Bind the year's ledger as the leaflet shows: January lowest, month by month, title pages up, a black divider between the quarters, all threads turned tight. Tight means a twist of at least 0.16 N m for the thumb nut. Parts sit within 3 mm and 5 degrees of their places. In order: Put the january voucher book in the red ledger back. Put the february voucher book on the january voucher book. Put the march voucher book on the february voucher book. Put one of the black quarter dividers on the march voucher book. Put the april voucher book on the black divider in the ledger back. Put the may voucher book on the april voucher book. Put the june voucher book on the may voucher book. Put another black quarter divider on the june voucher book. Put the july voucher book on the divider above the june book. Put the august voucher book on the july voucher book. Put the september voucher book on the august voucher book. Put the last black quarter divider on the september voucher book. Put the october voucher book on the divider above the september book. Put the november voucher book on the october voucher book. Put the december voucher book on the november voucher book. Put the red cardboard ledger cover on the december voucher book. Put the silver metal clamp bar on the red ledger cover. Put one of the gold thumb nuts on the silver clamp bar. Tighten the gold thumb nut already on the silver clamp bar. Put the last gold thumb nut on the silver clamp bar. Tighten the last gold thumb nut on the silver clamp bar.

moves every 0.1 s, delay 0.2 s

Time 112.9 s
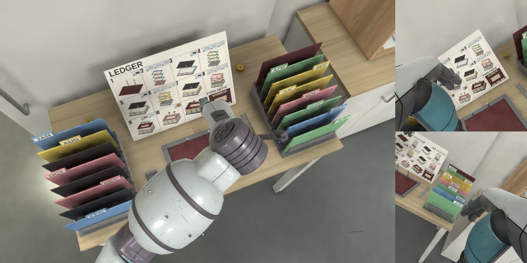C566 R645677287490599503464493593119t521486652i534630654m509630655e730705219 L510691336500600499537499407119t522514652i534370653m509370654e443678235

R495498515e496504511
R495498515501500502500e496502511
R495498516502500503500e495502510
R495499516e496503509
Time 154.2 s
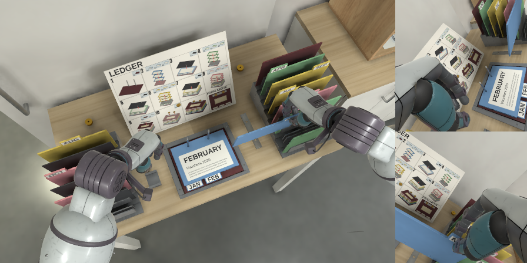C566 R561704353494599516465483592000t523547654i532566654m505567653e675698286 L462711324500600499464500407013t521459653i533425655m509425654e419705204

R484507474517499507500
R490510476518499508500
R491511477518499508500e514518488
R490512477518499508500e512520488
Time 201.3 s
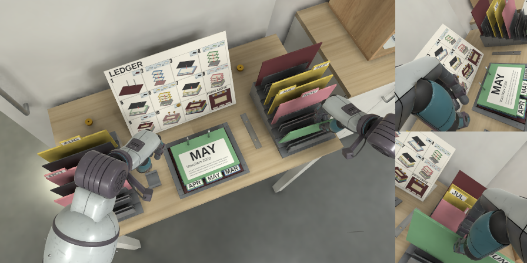C566 R586716354495599512464487593000t521548654i528567654m505567653e690711273 L462711324500600499463500407013t521459653i533425654m509425655e421709205

R447489479e460503525
R447490478e456503525
R447490479501500500500e456502523
R449494478505500501500e461505518
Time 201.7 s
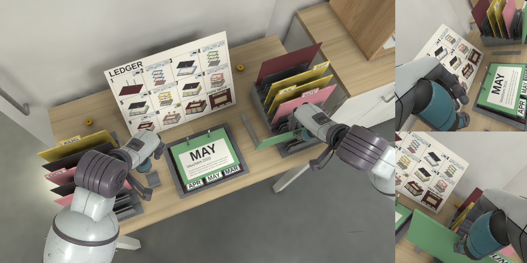C566 R564712346494599512465486592000t521548654i528567654m505567653e673713284 L462711324500600499463500407013t521459653i533425654m509425655e421709205

R453496477510499503500e470508511
R466501478514499505500e486513502
R479505480516499507500e501516495
R487507483518499507500
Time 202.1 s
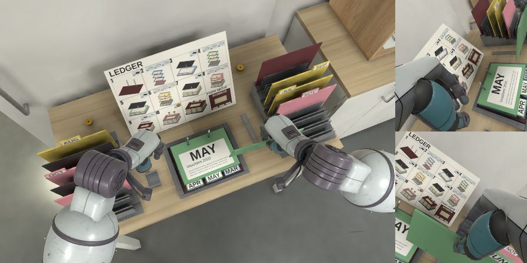C566 R544710337492597522465477591000t521548654i528567654m505567653e660716289 L462711324500600499463500407013t521459653i533425654m509425655e421709205

R489508484518499507500
R488509485518499507500
R487512485518498507500
R487513486518498507500
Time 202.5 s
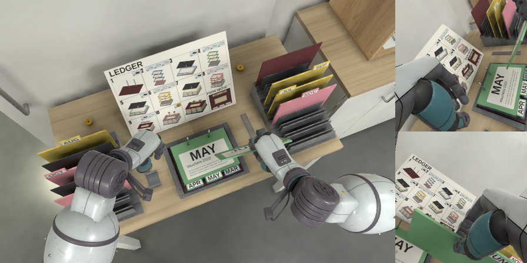C566 R538712331483588545467452581000t521548654i528567654m505567653e663724285 L462711324500600500463500407013t521459653i533425654m509425655e421709206

R487514487518499507500e503527486
R487516489519500507500e500528486
R486518490519499507500e499530484
R485522491519499507500e498533483
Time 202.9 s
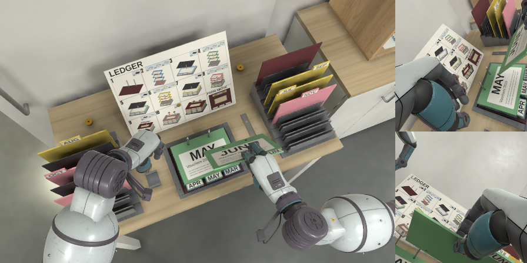C566 R532717326474571565472430566000t521548654i528567654m505567653e664735279 L462711324500600500463500407013t521459653i533425654m509425655e421709205

R485522492519499507500e496532482
R484525493519499507500e494532482
R484526494519499507500e491531482
R484528495518500507500e489530483
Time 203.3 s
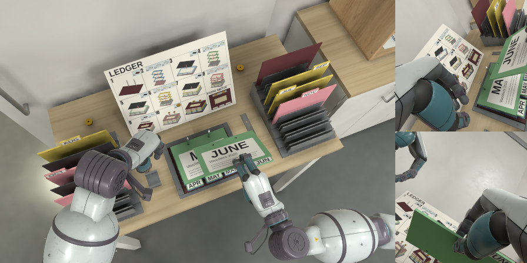C566 R526724323467549581479413545000t521548654i528567654m505567653e662748273 L462711324500600500463500407013t521459653i533425654m509425655e421709205

R484528496518500507500e487527484
R484528496519499506500e485524486
R484527496518499506500e483521490
R487521497514499505500e484515494
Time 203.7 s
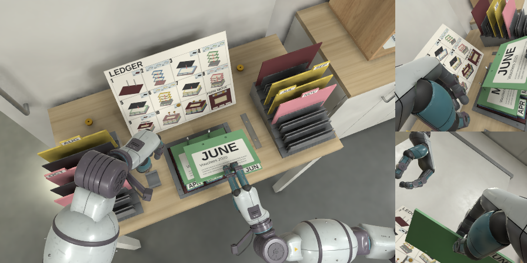C566 R519734322463524590488403521000t521548654i528567654m505567653e657759266 L462711324500600500463500407013t521459653i533425654m509425655e421709205

R491514498510500504500e487509496
R495507499506500502500
hold
hold
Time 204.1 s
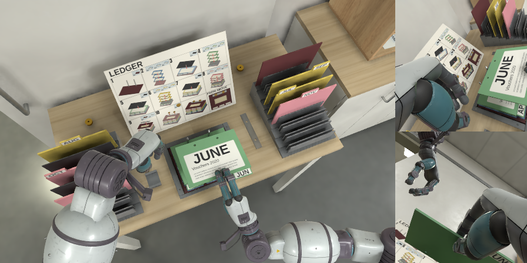C566 R514741321462505592494400503000t521548654i528567654m505567653e652763264 L462711324500600500463500407013t521459653i533425654m509425655e421709205

hold
R496501511499499499500
R492502521498498497500
R489502526498498497500
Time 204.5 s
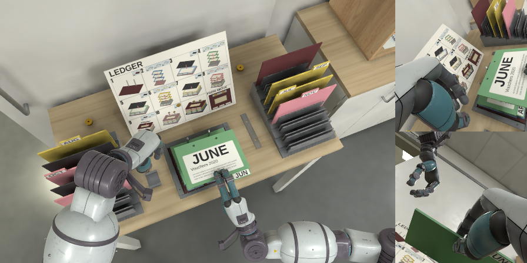C566 R514741321461504592494400502000t521548654i528567654m505567653e652763264 L462711324500600500463500407013t521459653i533425654m509425655e421709205

R490503522498497497500e495492510
R494505513e497494507
R498506505499499499500
R500509500
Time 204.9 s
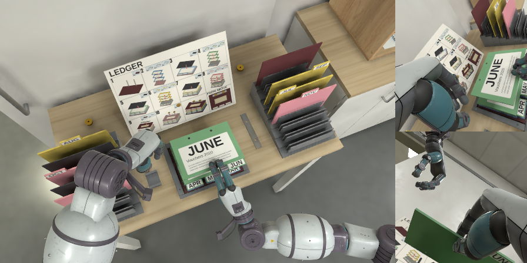C566 R510743330459508591490401504000t521548654i528567654m505567653e650760268 L462711324500600499463500407013t521459653i533425654m509425655e421709205

R500509499
R500510499
R500510500
R500510500
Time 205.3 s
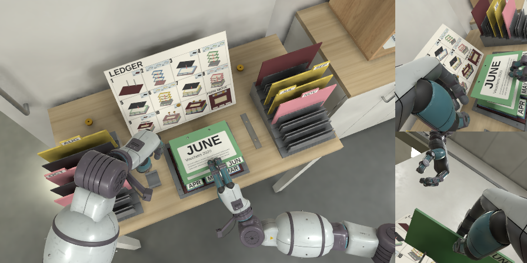C566 R509746331458509590490401505000t521548654i528567654m505567653e649761267 L462711324500600500463500407013t521459653i533425654m509425655e421709205

R500508500
hold
R500501500
hold
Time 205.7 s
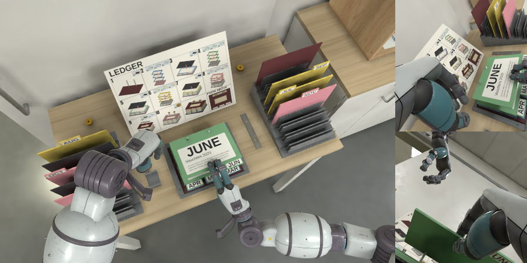C566 R510750331458509590490401505000t521548654i528567654m505567653e649763266 L462711324500600500463500407013t521459653i533425654m509425655e421709205

hold
R500503499 L493500498502497500500
R499506499 L484500496504493500500
R499508499500501500500 L472500493506488500500
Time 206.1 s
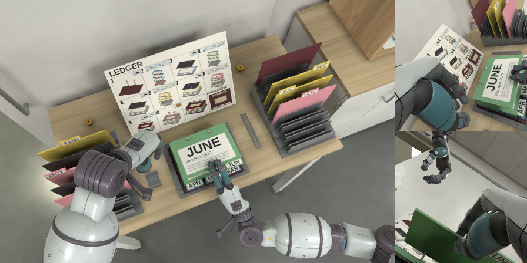C566 R510750331458509590490401505000t521548654i528567654m505567653e649763266 L462711324500600500463500407013t521459653i533425654m509425655e421709205

R499506500498501499500 L465499491507485500500
R499506501495500498500e502498501 L462499491508483500500
R500504501491500497500e504496502 L462499491508482500500
R500503502488500495500e505496502 L462500491508482500500
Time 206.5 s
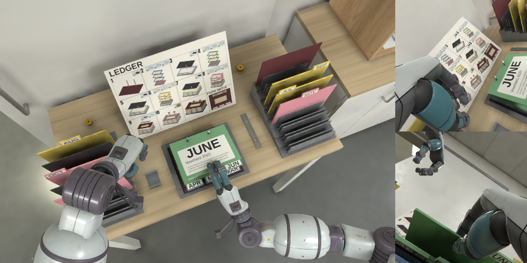C566 R509753331459511591489401507000t521548654i528567654m505567653e648764265 L450711321499600508481508402013t521459653i533425654m509425655e416711197

R500502502487500495500 L462500491508483500500
R500501501489500496500 L460500490508483500500
R500501500492500497500 L458500490508482501500
R500501499496500498500 L457499490509483501500e491502472
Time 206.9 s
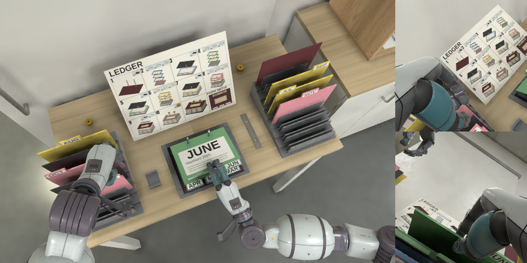C566 R509756332460530587482405525000t522548654i528567654m505566653e650762266 L432711318496598520509520403013t521459653i533425654m509425655e410714182

L459500491508484501500e492500474
L466500492506487500500
R500499500 L476500495504490500500
L487500498
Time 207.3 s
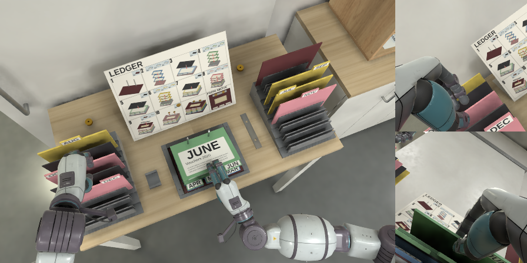C566 R509756331461534586481406528000t522548654i528567654m505566653e651762266 L415711314490595529530531410013t521459653i533425654m509425655e407714172

L496500499501498501500
hold
hold
Rt500504498i501496498m501500500 L499510500
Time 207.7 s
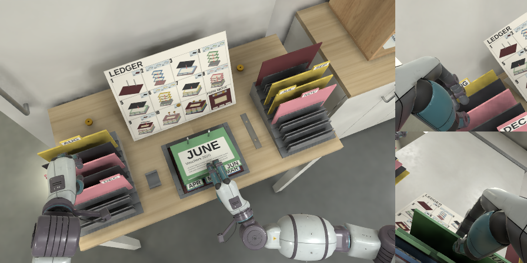C566 R509756331461534586481406528000t522548654i528567654m505566653e651762266 L412711313488595530535533412013t521459653i533425654m509425655e407715170

R500500499t500501499i501499499 L499521500
R500500498t500501500i500501500m499500500 L499530500501500499500
R501500496t500501500m499501500 L499530500
R504499489t500501500i499501500 L500526500
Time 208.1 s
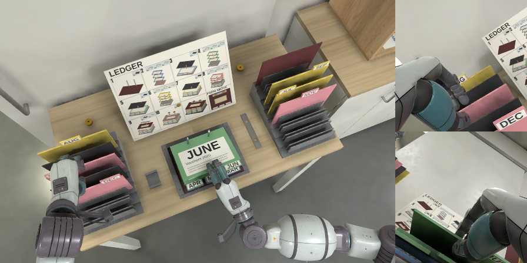C566 R509756331461534586481406528002t521545654i529568653m506567653e651762266 L411716313488595530535533412013t521459653i533425654m509425655e407716169

R508499481i499501500m500501500e509501496 L501520500
R509499478t500499499i499503500m500503500e510501495 L501516500
R508500481t500495499i501506501m501506501e508501495 L500514500
R504501489499500500500i503506501m502507501 L500509500
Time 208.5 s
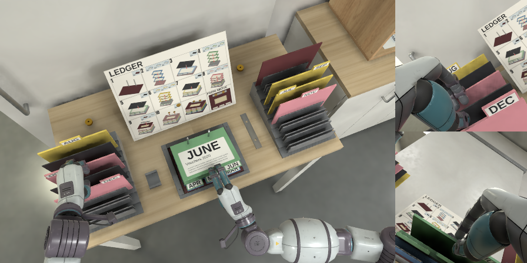C566 R511756326461534586481406528003t521545655i527569654m505568653e653762265 L411726313488594531535533412013t521459653i533425654m509425654e408721166

Rt500497499i504503500m503505501
Ri503501500m503502501 Lm500499500
Ri503500501
R500500500i503500500 Lt501492500i497509499m497509498
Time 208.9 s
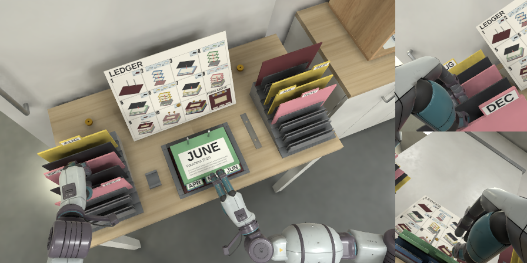C566 R513756322461534585481406529014t521541653i530575654m507575654e655763264 L411729313488594531535533412012t521458653i533425654m509426654e408722165

Lt502485498i497514495m497512497
Li497514495m498511498
Li499511495
Li499516492
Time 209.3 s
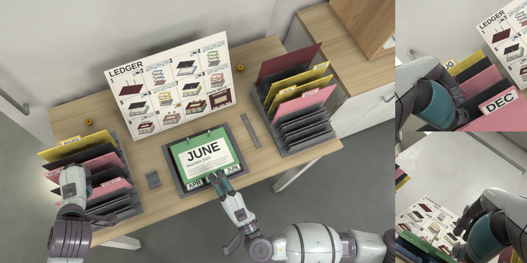C566 R513756322461534585481406529013t521541653i534575654m508575655e655763264 L411729313488594531535533412000t522453654i530433652m506433654e408722165

Li499517492
Li499517491
Li498517491
Lt501488497m500503498
hold
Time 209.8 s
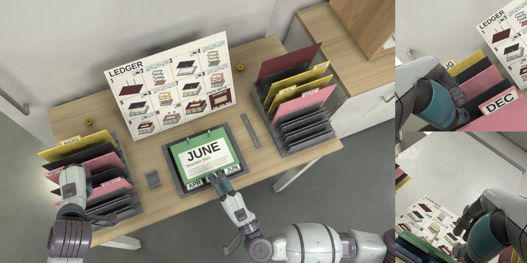C566 R513756322461534585481406529013t521541653i534575654m508575655e655763264 L411729313488594531535533412000t522454654i531435652m506435653e408722165

hold
hold
R503493501497501499500 L499489500
R508485502493502498500 L500476500
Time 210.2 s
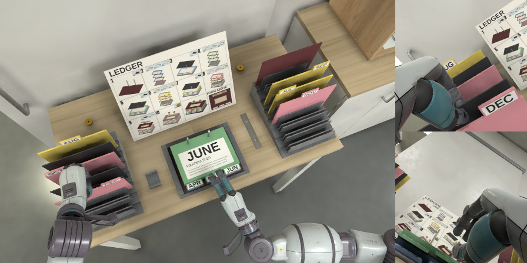C566 R513756322461534585481406529013t521541653i534575654m508575655e655763264 L412729313488594531535533412000t520455654i526435651m506435653e408722165

R514474503488503496500 L505459502e498484512
R519468504485504495500e509479514 L513454505e499483519
R521464505483505495500e507475518 L530464511e504490527
R521465505482505494500e504475519 L546484517e510501533
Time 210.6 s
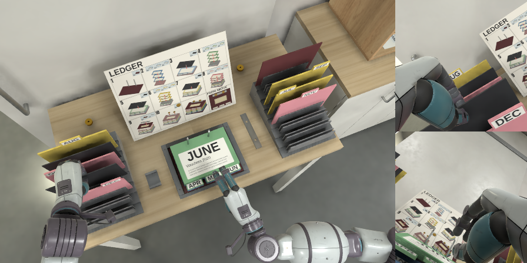C566 R518747323466548581478412543014t521541653i534575654m508575655e658757267 L413715314489594531535533412000t520455654i526435651m506435653e408717170

R520465505482504494500e501473520 L555496522i503507498e514506537
R520465506482504494500e500470521 L555497522i503510497m500503499
R521466508482503493500e501467521 L555497521i503513495m500504499
R520467510482500492500e503465520 L556496520i501517492
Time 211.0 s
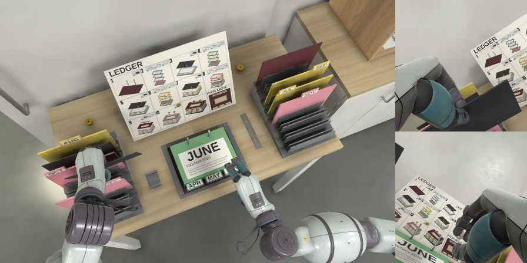C566 R527734325475569568475428565014t521541653i534575654m508575655e659746275 L434711322489594531535533412000t521455654i528436652m506435653e413718184

R519470513482497492500e506464518 L556498520i500517491
R517473516483495491500e508463516 L556497518502501501500t501487496
R516477519485492491500 L555500511507501503500
R513481520487489492500 L553503501512500505500
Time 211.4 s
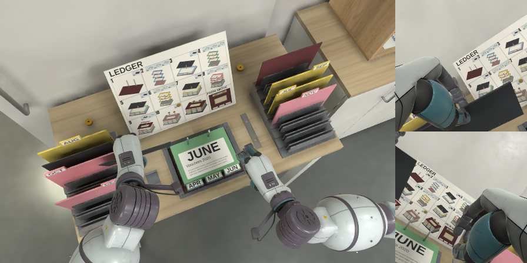C566 R535722329483586548466449579014t521541653i534575654m508575655e661732282 L457709331488594532535534412000t522456655i531439651m506436653e421720200

R511486520488487493500 L544507491516500506500
R508489521490486493500 L535508484518500507500e504525488
R507493523491485493500 L529509482519500507500e502526483
R506494523492484494500 L528511483519501507500e504528483
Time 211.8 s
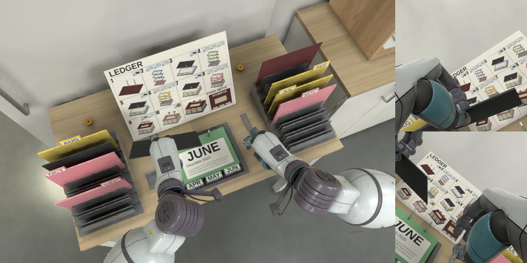C566 R540716336487594530447467578014t521541653i534575654m509575655e666721285 L475711330480584550531554421000t521457655i531441650m505436653e425729202

R506496523491484494500 L528514484518501507500e507531484
R506496524491484494500 L528517486518500507500e510533484
R505495524492484494500 L527521487519500507500e513535484
R505495523492484494500 L526525489519500507500e515536483
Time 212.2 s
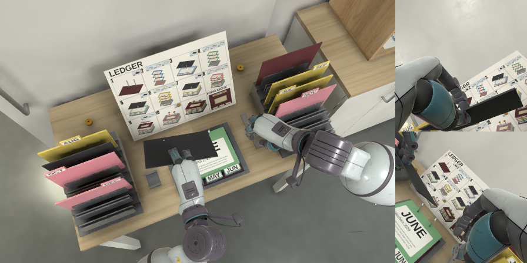C566 R543714345491598516428482567014t521541653i534575654m509575655e665714287 L487715324473566570524575438000t521457655i531441650m505436653e428741195

R505496522492485494500 L525529490519500507500e518537483
R505494521493485495500 L525530493519500507500e520536484
R504497516494488496500 L525534494519500508500e521535485
R503497512496492497500 L524536495519500508500e522531487
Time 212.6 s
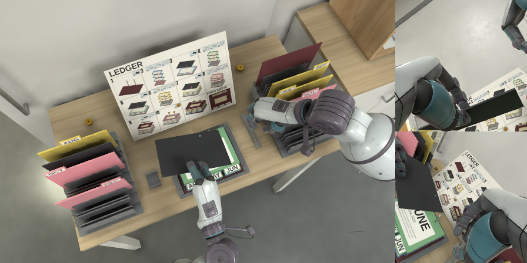C566 R545712353496600505415494552014t521541653i534575654m509575655e661709290 L496723321468546583517589457000t521458655i531441650m505436653e433751191

R501499506498496498500 L524538495519500507500e523528491
L522537496518500507500e522523495
L519530497515500506500e518517499
L513520499511500505500
